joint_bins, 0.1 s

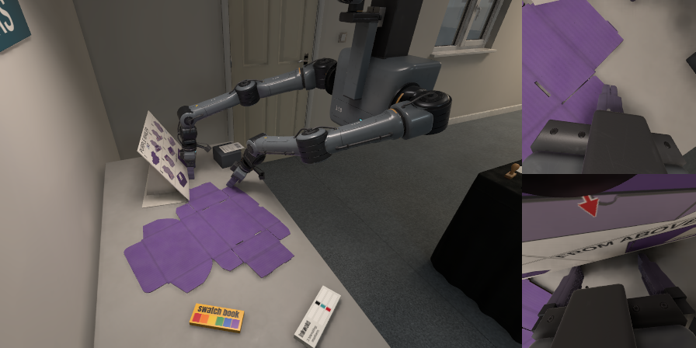R joints 74 31 -95 26 -70 5 105, 610 -458 12, 3 -1 -100, -30 -95 0, 94. L joints 71 -19 -110 60 -39 -29 119, 483 -266 20, 43 -37 -82, -65 -76 0, 0. Torso joints 409. Base. Camera 825 726 760, -38 -75 -55, -90 44 2

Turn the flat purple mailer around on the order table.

128 128 128 128 128 128 128 254 128 128 128 128 128 128 128 14 128 128 128 128
